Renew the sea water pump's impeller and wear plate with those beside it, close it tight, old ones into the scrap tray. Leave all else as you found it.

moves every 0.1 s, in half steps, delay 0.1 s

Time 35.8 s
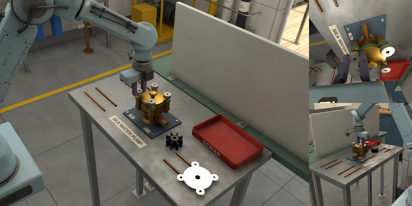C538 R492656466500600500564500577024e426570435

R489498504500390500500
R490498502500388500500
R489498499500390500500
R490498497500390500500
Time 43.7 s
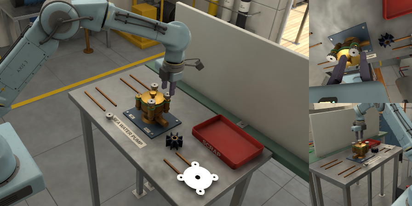C538 R517651458499600500553500415034e440582441

hold
R500512500
R499526502498500499496
R498528504
R495522504
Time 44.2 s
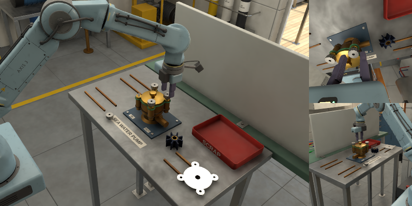C538 R517655458500600499553499415030e440583442

R496512503
R499504502501500498500
R499500502
R500500500500500500488
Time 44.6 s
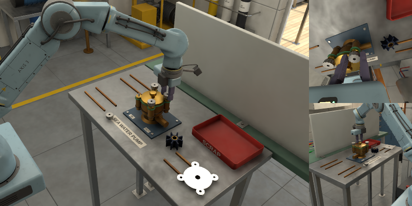C538 R516657459500600499553499415030e440583442

R500500500
hold
hold
hold
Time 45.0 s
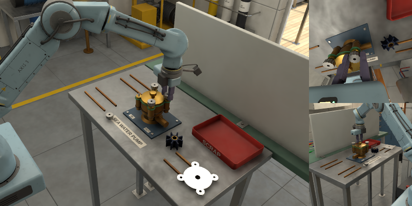C538 R516657459500600499553499415025e440583442

hold
R500500500500500500490
hold
hold
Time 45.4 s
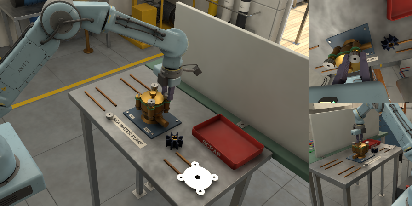C538 R516657459500600499553499415025e440583442

hold
hold
R503498504500454500500
R507498508500406500500
R506498510500390500500e516502472
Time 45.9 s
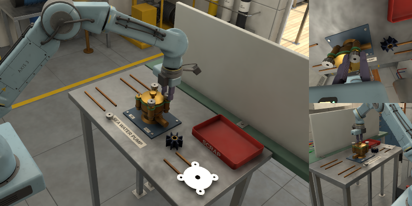C538 R517657459500600499572499430025e441583440

R504498511500388500500e516502472
R501498512500390500500e512502477
R498498513500390500500e511502479
R496498512500388500500
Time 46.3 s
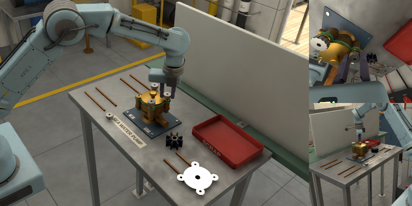C538 R518657462501600499598500519025e444583435

R495498511499390502500
R491498509499390502500
R490498506500388500500
R488498505500390500500
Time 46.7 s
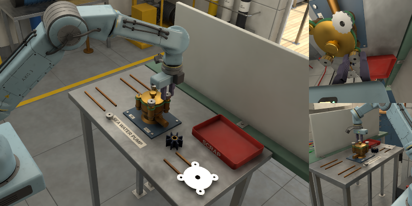C538 R517657464501600500560500580025e445583431

R487498503499388502500
R487498500499390502500e506500471
R487498498500392500500e505498469
R489498495500392500500e503498472
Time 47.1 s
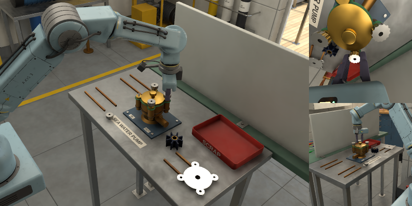C538 R514657465500600500480500598025e446583425

R490498493500392500500e505500473
R491498491500396500500e505500473
R494498490500394500500e505500473
R495498488500394500500e507502472
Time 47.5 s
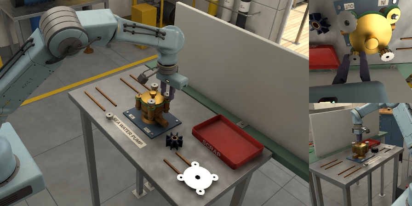C538 R512657463500600500415500552025e447583419

R499498488500398500500e507506472
R499498488500398500500
R504498488500398500500
R505498489500396500500
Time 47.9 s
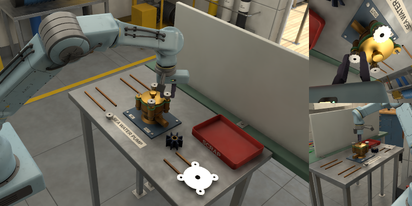C538 R512657461500600500403500476025e449585413

R507498490500400500500
R508498493500402500500
R508498493500406500500e517518475
R506498496500436500500e515518479
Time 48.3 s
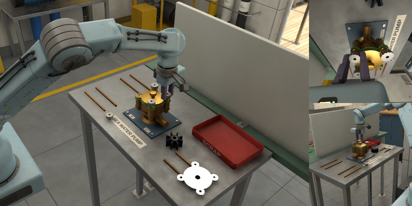C538 R513657459500600499446500416025e452588409

R503498499500474500510
R500498500500496500509
hold
hold
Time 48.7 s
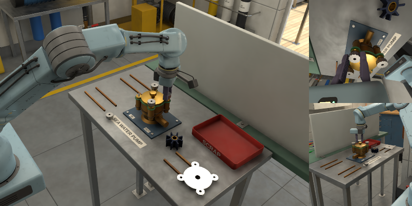C538 R513657458500600499464500407034e453589407

hold
hold
R495502502500542500500e486484518
R488502501500584500500
R487500504500598500500
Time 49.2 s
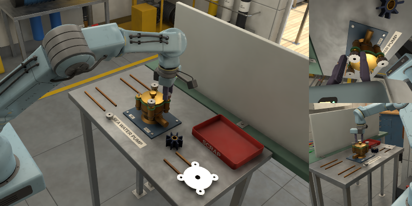C538 R513657459500600499445500417034e450586410

R490500506500598500500
R494500512500602500500
R495500515500602500500
R500500513500602500500
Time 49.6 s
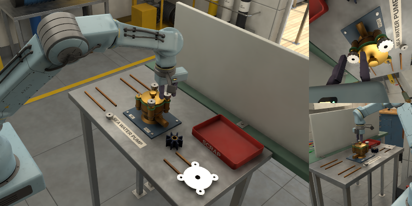C538 R511657461500600500401500487034e447583416

R502500514500604500500
R503500515500606500500e495498527
R507500513498606499500e498502526
R510500512498606499500
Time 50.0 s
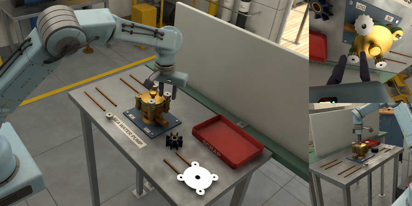C538 R511657464500600500416500554034e446582422

R511500510500608500500
R514500507500610500500
R516500504500610500500
R515500501500610500500
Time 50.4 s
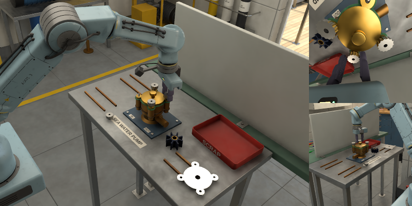C538 R514657465500600499484501599034e445583429

R515500497500610500500
R514500494500610500500
R513500491500612500500e499504515
R510500489500610500500e498502513
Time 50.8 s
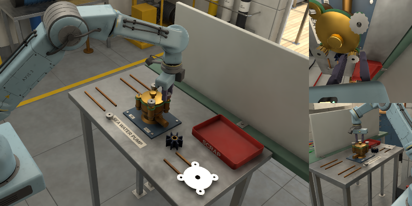C538 R517657465500600500563500578034e445584434

R507502486500612500500
R505500487500610500500
R502500483500610500500
R499500484500610500500
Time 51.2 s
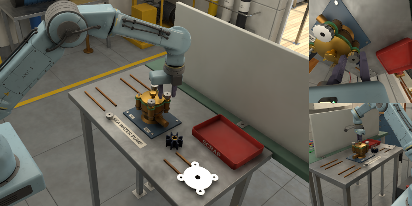C538 R519657462500600499600500504034e444584438

R494500486500612500496
R489500490500612500500
R488498494500604500484e482492518
R490500497500568500500e488494510
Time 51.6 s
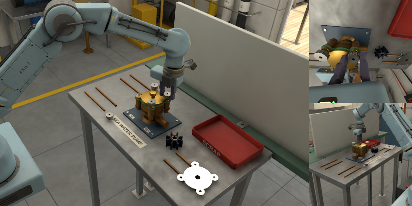C538 R517657459500600500569500428028e440583443

R496500498500526500500e495498502
hold
R500500500500494500500
R503500504500456500490
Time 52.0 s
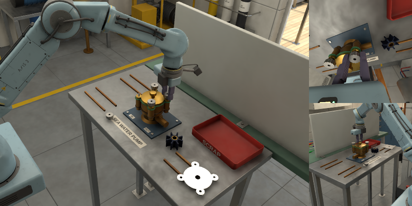C538 R516657459500600500553500415025e440583443

R505498507500412500500
R506498510500392500500
R504498511500390500500
R501498512500390500500
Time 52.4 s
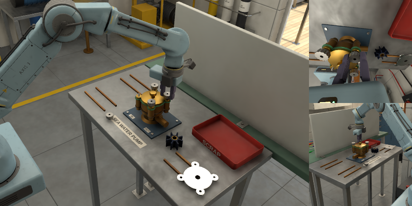C538 R518657460500600500594500465025e442583439

R499498511500390500500
R496498512500390500500
R495498511500390500500e509498473
R491498509500388500500
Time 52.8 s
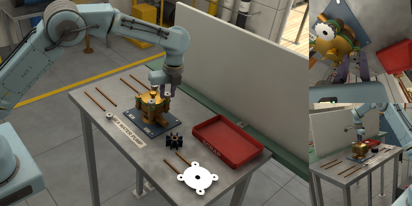C538 R517657463500600499589500546025e444584434

R490498506500388500500
R488498505500388500500
R487498503500388500500
R488498501500390500500
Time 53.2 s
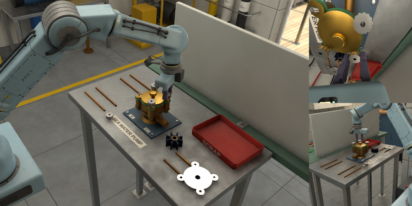C538 R515657465500600500523500597025e445583429

R488498496500392500500
R489498495500392500500e505500469
R490498493499394502500e506502470
R493498492499394502500e506502471
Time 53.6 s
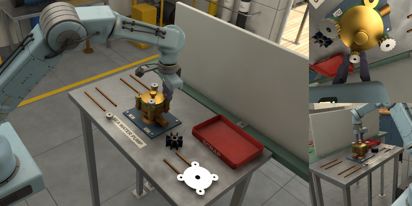C538 R513657464500600500444500583025e446583423

R494498490500394500500e506500471
R496498489500394500500
R498498490500396500500
R501498489500398500500
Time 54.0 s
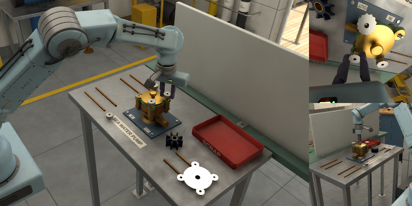C538 R512657462500600499401500517025e447583417

R503498490500398500500
R505498491500398500500
R506498492500398500500e514514473
R508498493500400500500
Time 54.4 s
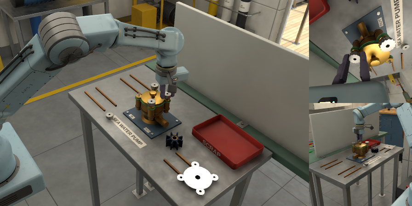C538 R512657460500600499418500443025e449585412

R508498493500402500500
R506498496500434500500
R503498499499472502510
R500498500499494502509
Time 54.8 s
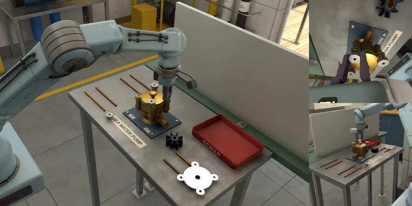C538 R514657459501600499463500407025e451587410

hold
hold
hold
hold
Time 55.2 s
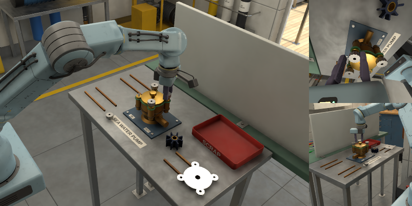C538 R514657458500600499464499407034e451587410

hold
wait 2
R495502502501542498500
R488502501501582498500
R487500504500596500500
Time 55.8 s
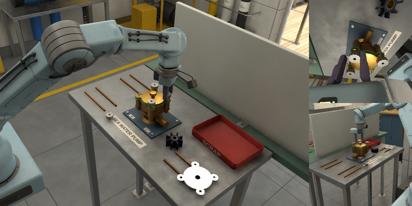C538 R513657459500600499445500417034e450585411

R489500508502602501500e489488517
R494500512500602500500e491490518
R496500512500602500500e490492524
R497500514500600500500e491494527
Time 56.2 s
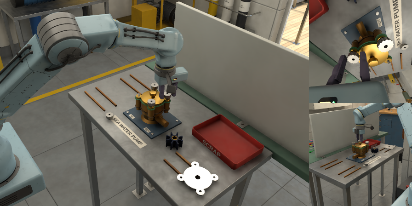C538 R511657461500600500402500478034e447583415

R502500514500604500500e493496528
R505498516500606500500
R507500513500604500500
R508500511500606500500
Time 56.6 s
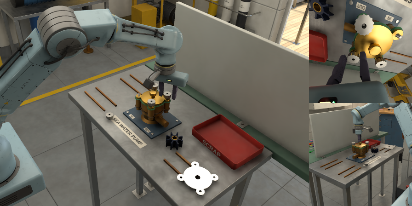C538 R511657464500600500416500555034e446582422

R511500510500606500500
R514500507500610500500
R516500504500610500500
R515500501500610500500e503508521
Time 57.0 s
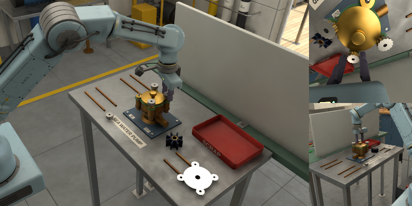C538 R514657465500600500484500599034e445583429

R514500498500610500500e503508520
R515500492500610500500e501506521
R512500490500612500500
R510500489500610500500
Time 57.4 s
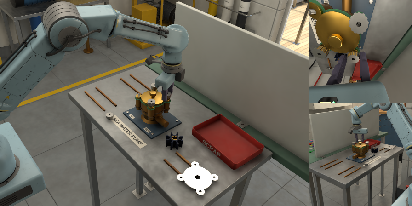C538 R517657465500600500563500578034e445584433

R508500488500612500500
R505500487500612500500
R502500483500608500500
R499500484500608500500
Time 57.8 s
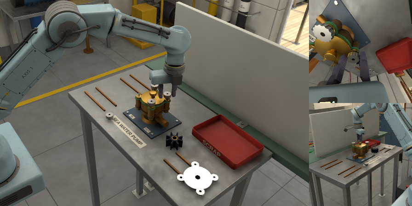C538 R519657462500600499600500504034e443584438

R494500486500612500496e488494514
R489500490501610498500
R488500492501606498485
R490500497500568500500
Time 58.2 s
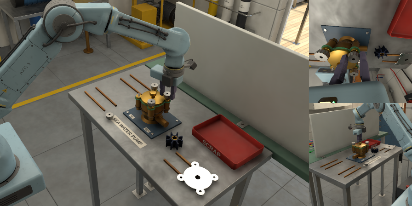C538 R517657459500600499569499427028e440583443

R498500499500524500500
hold
R500500500500494500500
R503500504500456500490
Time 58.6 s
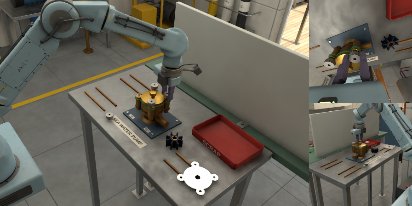C538 R516657459500600499553499415025e440583443

R505500507500414500500
R506500510500392500500
R504500511500388500500
R501500512500388500500
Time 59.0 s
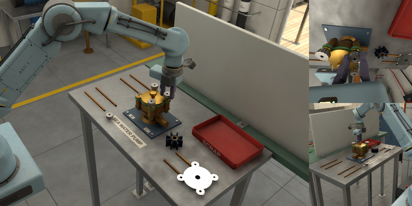C538 R518657461500600500597499474025e442583439

R498500513500388500500e514502473
R496500512500390500500
R495500511500388500500
R491500509499388502500
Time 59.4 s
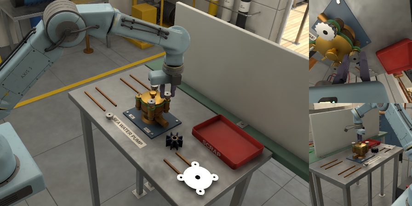C538 R517657463500600500589500546025e444583434

R489500508499388502500
R488500505500388500500
R487498503500390500500
R487498500500390500500e506498471
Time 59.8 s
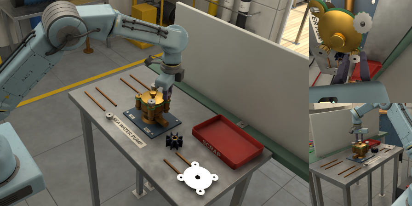C538 R515657465500600500523500597025e445583429

R487498498500392500500e506498470
R489498495500392500500e505498473
R490498493498394499500e505498473
R491498491498394499500
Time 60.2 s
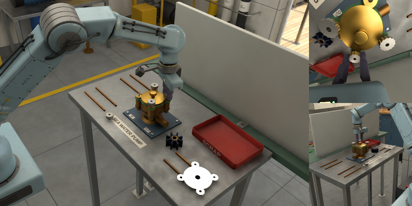C538 R513657464500600500444500583025e446583423

R494498490500392500500
R495498488500394500500
R497498487500394500500
R499498488500398500500
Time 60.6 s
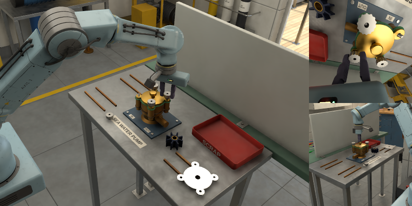C538 R512657462500600500401500516025e447583417

R503498490500400500500
R505498489500400500500
R507498490500400500500e514514473
R508498493500400500500
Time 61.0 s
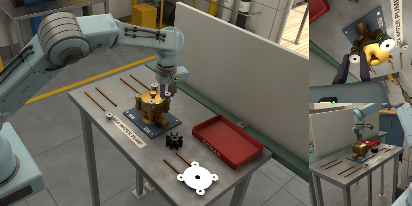C538 R512657460500600499418500442025e450585412

R508498493500404500500
R506498496500432500500
R503498499500472500510
R500498500500496500509
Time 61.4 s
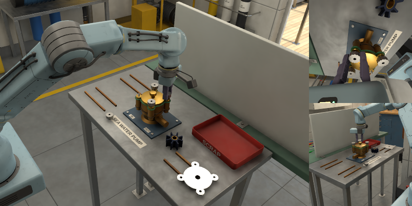C538 R513657459500600499464499407025e451587409

hold
hold
hold
hold
R495502502500540500500
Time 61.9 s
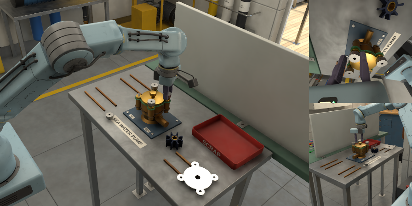C538 R513656458500600499464499407034e451587410

R488502501500582500500
R487500504500598500500
R489500508500600500500e488488514
R494500512500600500500
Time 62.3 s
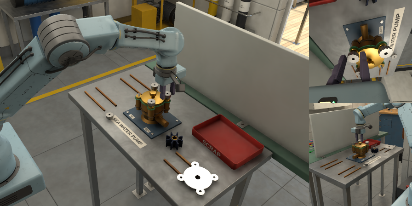C538 R511657460500600499413500451034e448584413

R498500513500600500500
R497500514500604500500
R502500514500604500500
R503500515500606500500
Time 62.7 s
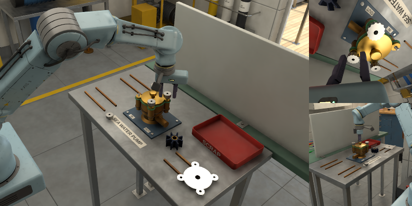C538 R511657462500600500403500526034e446582419

R506500514498608499500
R510500512498606499500e498502526
R512500508500606500500
R515502505500610500500
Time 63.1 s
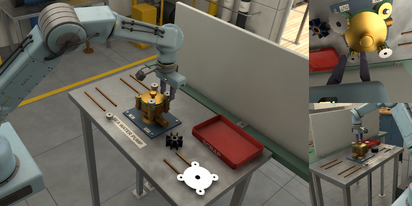C538 R513657465500600500453500589034e446582425

R515500505500610500500
R515500501500610500500
R515500497500612500500
R513500496500610500500
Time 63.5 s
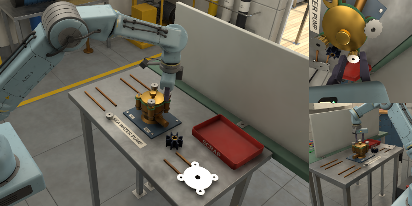C538 R516657465500600499536500593034e445584431

R513500491500610500500e499504515
R511500488500610500500e498504513
R507500486500612500500e495502515
R504500488500612500500
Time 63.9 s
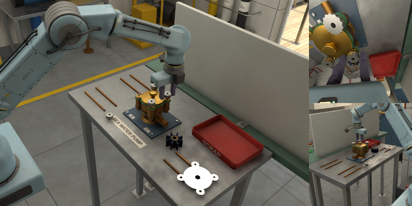C538 R518657463500600499594500534034e445584435

R501500485500610500500
R499500484500610500500
R495500484500610500496
R490500488500608500500
